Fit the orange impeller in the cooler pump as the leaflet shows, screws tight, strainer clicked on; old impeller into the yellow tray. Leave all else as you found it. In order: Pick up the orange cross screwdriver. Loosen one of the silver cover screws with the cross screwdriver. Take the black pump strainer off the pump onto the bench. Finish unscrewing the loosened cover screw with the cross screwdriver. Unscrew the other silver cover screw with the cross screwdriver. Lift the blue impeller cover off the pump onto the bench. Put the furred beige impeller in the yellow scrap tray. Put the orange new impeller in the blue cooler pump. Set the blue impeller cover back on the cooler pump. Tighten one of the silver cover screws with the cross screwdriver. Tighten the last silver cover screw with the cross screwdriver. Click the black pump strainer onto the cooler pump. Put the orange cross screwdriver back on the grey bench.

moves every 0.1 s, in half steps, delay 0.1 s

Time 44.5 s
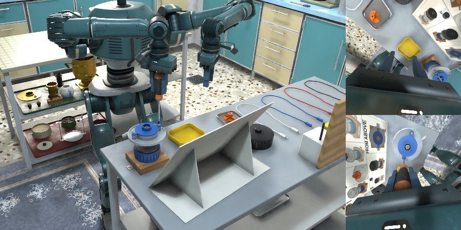C531 R490636511501600500406501534029e414584514 L537645550500600500462500407046e576589614

R500508503501386501500e504514496
R499510501501428501500e503508497
R499510501500470503500 L500500500
hold
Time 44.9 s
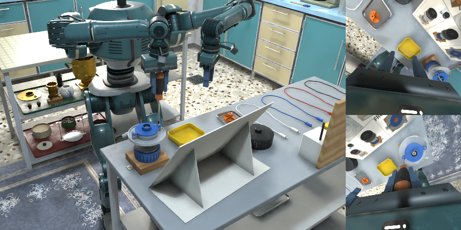C531 R491636512501600500407501462029e415586513 L537645550500600500462500407046e576589614

hold
hold
R499500499
R499492499501508501500
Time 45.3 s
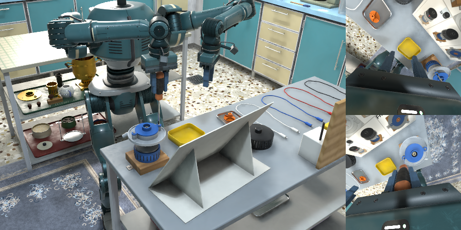C531 R491636512501600499409501459029e415587513 L537645550500600500462500407046e576589614

R496490499501548501500
R496494499501592501500
R499498499500616500500
R499500499500620500500
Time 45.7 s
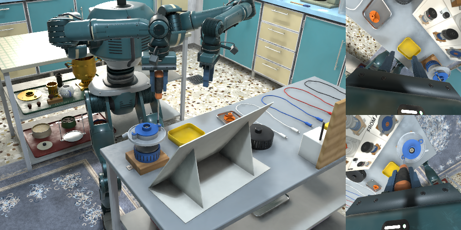C531 R490635512500600500400500503029e415585513 L537645550500600500462500407046e576589614

R497498500500618500500e496474510
R497498500500618500500
R497498500500620500500
R497500500500620500500
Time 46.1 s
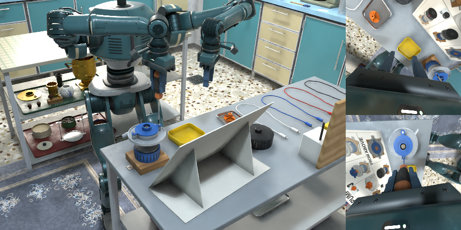C531 R489634511500600500446500584029e414580515 L537645550500600500462500407046e576589614

R499500501500620500500
R499500504499620501500e500472514
R499500504499618501500
R500498503500618500500
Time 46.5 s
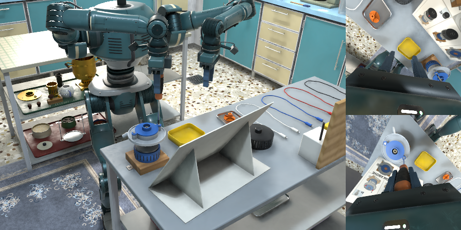C531 R489634512500600500529500596029e414574518 L537645550500600500462500407046e576588614

R500500503500620500500
R500500503500620500500e504470521
R500498503500620500500
R501498501500620500500
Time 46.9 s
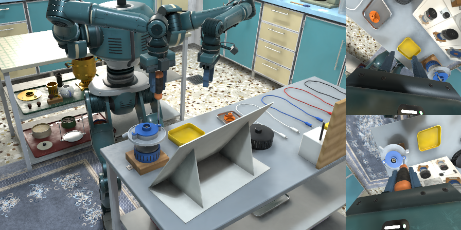C531 R489634513500600500592500539029e415569522 L537645550500600500462500407046e576589614

R501498501500620500500
R503500500500620500500
R504500501500618500500e515468530
R504498501500618500500
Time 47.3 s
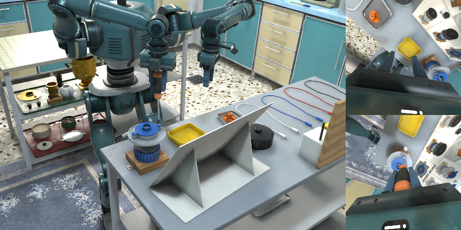C531 R490635513500600500589500455029e417563527 L537645550500600500462500407046e576588614

R503498500500620500500
R501500499500612500500
R501500499500572500500
hold
